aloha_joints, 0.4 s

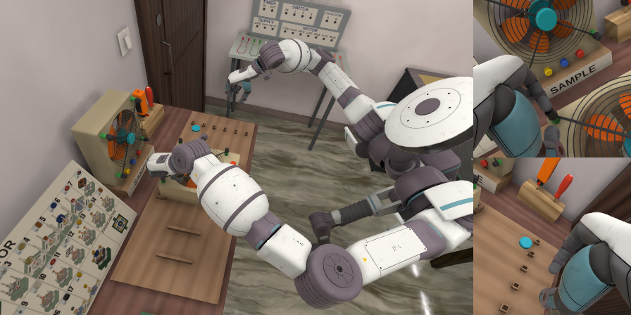R joints 152 88 -93 123 72 -87 53, 620 -490 1016, -1 -1 -100, 94 -35 0, 13, tips 22 34 153, 23 82 154, 9 54 93. L joints 132 17 -87 72 79 -60 38, 928 -123 951, -5 -13 -99, -91 41 0, 13, tips 24 -34 133, 26 -82 135, 9 -54 92. Torso joints 267. Base. Camera 860 443 1697, -20 -64 -74, -98 17 11
[2.312, 0.293, -1.527, 1.265, 1.379, -1.056, 0.657, 0.11, 0.024, -0.034, 0.133, 0.026, -0.082, 0.135, 0.009, -0.054, 0.092, 2.657, 1.537, -1.628, 2.140, 1.265, -1.516, 0.924, 0.11, 0.022, 0.034, 0.153, 0.023, 0.082, 0.154, 0.009, 0.054, 0.093, 0.267, 0.000, 0.000, 0.000]

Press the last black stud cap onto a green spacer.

[2.288, 0.294, -1.531, 1.266, 1.360, -1.040, 0.660, 0.12, 0.024, -0.034, 0.133, 0.026, -0.081, 0.135, 0.009, -0.054, 0.092, 2.655, 1.534, -1.630, 2.137, 1.264, -1.514, 0.924, 0.11, 0.022, 0.034, 0.153, 0.023, 0.081, 0.154, 0.009, 0.054, 0.093, 0.267, 0.000, 0.000, 0.000]
